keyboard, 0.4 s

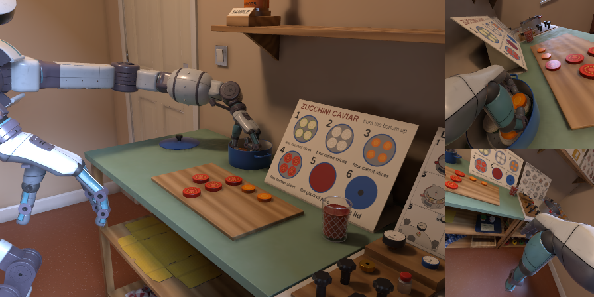R -301 357 686, 0 100 0, 100 0 9, 119, tips 21 -14 152, 30 130 154, 6 130 155. L 77 504 1431, -10 98 -19, -71 6 70, 21, tips 24 -29 133, 25 -87 135, 9 -54 85. Base. Camera 543, 0 32 95, 100 0 0

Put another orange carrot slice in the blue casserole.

L> r5 z7 thumb -2 9 5 index -1 -7 4 middle 0 0 6
